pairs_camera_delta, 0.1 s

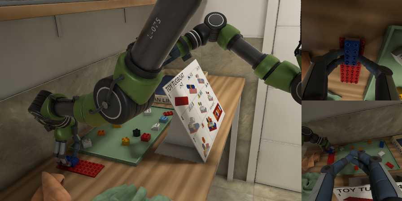R 14 -125 899, -74 43 52, 42 -30 85, 0, tips 0 -4 145, 12 4 146, -12 5 146. L -283 206 900, 3 95 32, 40 -31 86, 25, tips 0 20 143, 12 -23 146, -12 -22 146. Base. Camera 544, -4 -92 -38

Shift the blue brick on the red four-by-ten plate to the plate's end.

R: position x=+0 y=+0 z=+0 thumb thumb_x=+0 thumb_y=+1 thumb_z=+0 index index_x=+0 index_y=+0 index_z=+0 middle middle_x=+0 middle_y=-1 middle_z=+0 | L: position x=+1 y=+3 z=+1 rotation rx=+0.1 ry=+0.1 rz=-0.1 grip=-15 thumb thumb_x=+0 thumb_y=-22 thumb_z=-9 index index_x=+0 index_y=+23 index_z=-8 middle middle_x=+0 middle_y=+22 middle_z=-8 | base forward=+0 left=+0 turn_left=+0.0
